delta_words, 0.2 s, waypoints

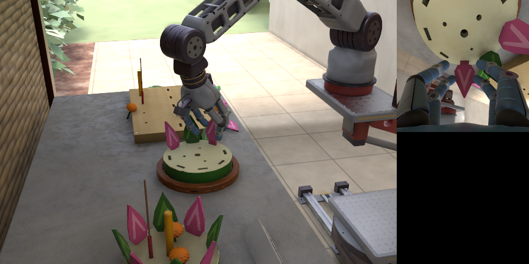R 22 459 995, 24 93 27, -82 4 58, 49, tips 18 -33 147, 18 33 147, -18 29 149, -18 -23 151. Base. Camera 1379, -1 43 90, 100 2 0

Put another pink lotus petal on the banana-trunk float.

R down 6 tipaway 0 open 1i500500500m500493499r499510498 B500499500
